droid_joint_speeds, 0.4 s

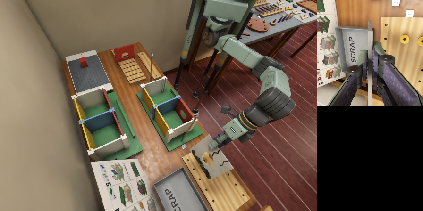R joints -46 96 69 71 82 88 111, 882 39 226, 27 -31 -91, -60 69 -42, 5. Torso joints 611. Base. Camera 1119 -164 771, -54 -7 -84, -23 97 7

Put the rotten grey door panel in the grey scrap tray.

[0.04, -0.50, -0.06, -0.08, 0.12, -0.73, 0.32, 1.00, 0.000, 0.000, 0.000, 0.000]
